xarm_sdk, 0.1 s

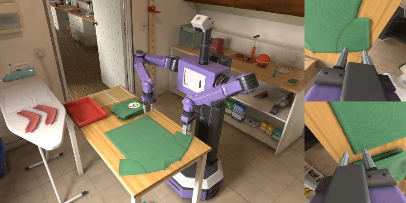R 404 -158 870, 0 0 -100, 97 -23 0, 44. L 358 186 875, 0 0 -100, -98 -20 0, 44. Base. Camera 1245 968 1763, -53 -68 -50, -79 61 0
right.set_servo_cartesian([404.0, -157.6, 870.0, -179.8, 0.1, 77.0])
right.set_gripper_position(395)
left.set_servo_cartesian([357.6, 186.5, 875.4, -179.8, 0.1, -78.4])
left.set_gripper_position(397)
base.move(0.0, 0.0, 0.0)

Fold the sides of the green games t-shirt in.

right.set_servo_cartesian([407.1, -159.7, 847.0, -179.8, 0.1, 84.2])
right.set_gripper_position(381)
left.set_servo_cartesian([341.4, 184.0, 849.4, -179.9, 0.1, -86.1])
left.set_gripper_position(384)
base.move(0.1, 0.0, 0.0)
